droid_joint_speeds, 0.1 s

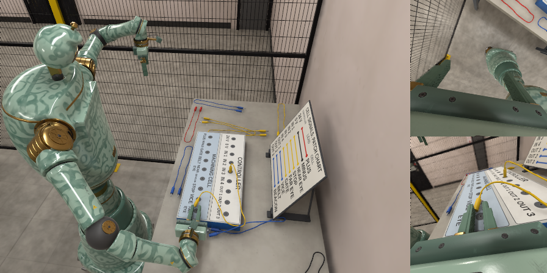R joints 47 52 -79 54 -27 86 -153, 476 -289 71, 26 96 -10, 97 -26 0, 17. L joints -9 89 36 127 157 -139 92, 302 407 326, 0 0 -100, 0 -100 0, 110. Torso joints 406. Base. Camera 457 -934 1024, 7 74 -67, 99 -12 -2

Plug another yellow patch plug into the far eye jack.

[0.01, 0.01, 0.00, 0.01, 0.00, 0.00, 0.02, 0.85, 0.00, 0.01, -0.01, -0.01, -0.02, 0.02, -0.02, 0.00, 0.000, 0.000, 0.000, 0.00]
